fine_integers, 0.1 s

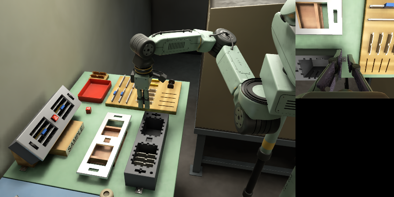R 616 -107 81, 0 -1 -100, 0 -100 1, 14. Base. Camera 428 666 706, 18 -78 -61, -98 -21 -2
61577,-10745,8096,31295,60,-6,1400,0,0,0

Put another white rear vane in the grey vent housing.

62955,-16193,7587,31388,48,24,1401,-10,1,-2
